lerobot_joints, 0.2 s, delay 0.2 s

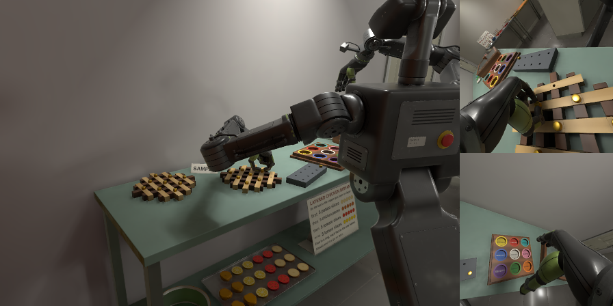R joints 117 36 -84 109 -98 93 -108, 463 -104 328, 1 0 -100, 100 0 1, 96, tips 15 -12 123, 21 106 124, 4 106 125, -13 107 122, -28 104 102. L joints 40 59 -42 97 104 -80 -72, 413 263 23, 2 -4 -100, 9 99 -4, 2, tips 19 -33 106, 18 -57 108, 6 -45 63, -10 -43 56, -22 -42 51. Torso joints 416. Base. Camera -663 638 484, 92 -21 -32, -22 -98 0
{"right_j1.pos": 117.2, "right_j2.pos": 36.4, "right_j3.pos": -83.7, "right_j4.pos": 109.3, "right_j5.pos": -97.8, "right_j6.pos": 92.9, "right_j7.pos": -107.8, "right_grip.pos": 100, "right_thumb_x.pos": 15.0, "right_thumb_y.pos": -12.0, "right_thumb_z.pos": 123.1, "right_index_x.pos": 21.1, "right_index_y.pos": 105.6, "right_index_z.pos": 124.2, "right_middle_x.pos": 4.0, "right_middle_y.pos": 106.3, "right_middle_z.pos": 125.3, "right_ring_x.pos": -12.5, "right_ring_y.pos": 106.7, "right_ring_z.pos": 121.6, "right_little_x.pos": -28.1, "right_little_y.pos": 104.4, "right_little_z.pos": 102.2, "left_j1.pos": 39.6, "left_j2.pos": 59.2, "left_j3.pos": -41.9, "left_j4.pos": 96.6, "left_j5.pos": 103.6, "left_j6.pos": -79.8, "left_j7.pos": -71.6, "left_grip.pos": 2, "left_thumb_x.pos": 19.3, "left_thumb_y.pos": -33.4, "left_thumb_z.pos": 106.3, "left_index_x.pos": 18.4, "left_index_y.pos": -56.9, "left_index_z.pos": 108.4, "left_middle_x.pos": 6.5, "left_middle_y.pos": -44.6, "left_middle_z.pos": 62.8, "left_ring_x.pos": -9.9, "left_ring_y.pos": -43.1, "left_ring_z.pos": 56.1, "left_little_x.pos": -22.0, "left_little_y.pos": -42.3, "left_little_z.pos": 50.9, "t1.pos": 416.0, "forward.pos": 0.0, "left.pos": 0.0, "turn_left.pos": 0.0}

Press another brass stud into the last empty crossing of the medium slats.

{"right_j1.pos": 117.1, "right_j2.pos": 36.1, "right_j3.pos": -83.8, "right_j4.pos": 108.7, "right_j5.pos": -97.8, "right_j6.pos": 92.9, "right_j7.pos": -108.1, "right_grip.pos": 100, "right_thumb_x.pos": 14.9, "right_thumb_y.pos": -12.0, "right_thumb_z.pos": 123.1, "right_index_x.pos": 21.1, "right_index_y.pos": 105.6, "right_index_z.pos": 124.3, "right_middle_x.pos": 3.9, "right_middle_y.pos": 106.3, "right_middle_z.pos": 125.3, "right_ring_x.pos": -12.6, "right_ring_y.pos": 106.7, "right_ring_z.pos": 121.6, "right_little_x.pos": -28.2, "right_little_y.pos": 104.3, "right_little_z.pos": 102.2, "left_j1.pos": 39.2, "left_j2.pos": 58.7, "left_j3.pos": -44.1, "left_j4.pos": 94.6, "left_j5.pos": 103.3, "left_j6.pos": -78.0, "left_j7.pos": -73.8, "left_grip.pos": 0, "left_thumb_x.pos": 20.2, "left_thumb_y.pos": -53.4, "left_thumb_z.pos": 95.0, "left_index_x.pos": 22.4, "left_index_y.pos": -38.0, "left_index_z.pos": 96.2, "left_middle_x.pos": 6.5, "left_middle_y.pos": -44.7, "left_middle_z.pos": 62.7, "left_ring_x.pos": -10.1, "left_ring_y.pos": -42.9, "left_ring_z.pos": 56.0, "left_little_x.pos": -21.6, "left_little_y.pos": -42.3, "left_little_z.pos": 50.8, "t1.pos": 414.9, "forward.pos": 0.0, "left.pos": 0.0, "turn_left.pos": 0.0}
